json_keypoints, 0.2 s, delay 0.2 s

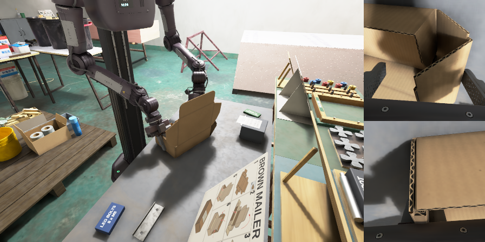R 436 -106 20, 52 -3 -85, 5 100 0, 9. L 429 133 75, 39 -38 -84, 20 92 -33, 109. Base. Camera 951 -504 605, -59 58 -56, 70 71 0
{"right": {"points": [373.6, -103.2, 122.7, 435.6, -120.9, 20.4, 437.0, -91.6, 20.4]}, "left": {"points": [382.1, 179.1, 175.8, 441.7, 192.4, 54.0, 416.0, 73.5, 96.8]}, "base": [0.0, 0.0, 0.000]}

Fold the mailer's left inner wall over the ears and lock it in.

{"right": {"points": [371.5, -103.5, 115.4, 436.4, -121.0, 15.0, 437.8, -92.6, 14.9]}, "left": {"points": [378.4, 155.4, 186.3, 442.1, 160.6, 66.1, 411.8, 45.0, 114.0]}, "base": [0.0, 0.1, 0.000]}
